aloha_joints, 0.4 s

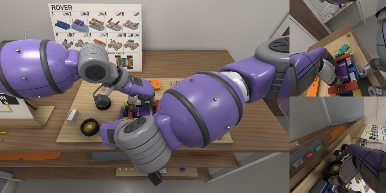R joints 114 17 -109 134 28 -74 19, 374 64 858, 66 -17 -73, -4 97 -26, 35, tips 19 13 124, 17 80 125, 6 45 63, -10 43 56. L joints 109 42 -90 115 80 -49 -2, 442 8 878, 1 -1 -100, -25 97 -1, 16, tips 15 -25 125, 15 -68 126, 7 -43 74, -10 -40 66. Torso joints 380. Base. Head 0 50. Camera 177 0 1255, 64 0 -77, 0 -100 0
[1.905, 0.738, -1.578, 2.015, 1.403, -0.857, -0.040, 0.17, 0.015, -0.025, 0.125, 0.015, -0.068, 0.126, 0.007, -0.043, 0.074, -0.010, -0.040, 0.066, 1.987, 0.298, -1.905, 2.342, 0.483, -1.299, 0.336, 0.36, 0.019, 0.013, 0.124, 0.017, 0.080, 0.125, 0.006, 0.045, 0.063, -0.010, 0.043, 0.056, 0.380, 0.000, 0.000, 0.000, 0.001, 0.874]

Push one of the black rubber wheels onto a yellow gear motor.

[1.904, 0.739, -1.572, 2.022, 1.398, -0.863, -0.033, 0.21, 0.016, -0.021, 0.126, 0.015, -0.067, 0.126, 0.006, -0.043, 0.074, -0.010, -0.041, 0.066, 1.988, 0.297, -1.904, 2.343, 0.486, -1.302, 0.335, 0.41, 0.020, 0.009, 0.124, 0.018, 0.083, 0.125, 0.006, 0.045, 0.063, -0.010, 0.043, 0.056, 0.380, 0.000, 0.000, 0.000, 0.001, 0.873]
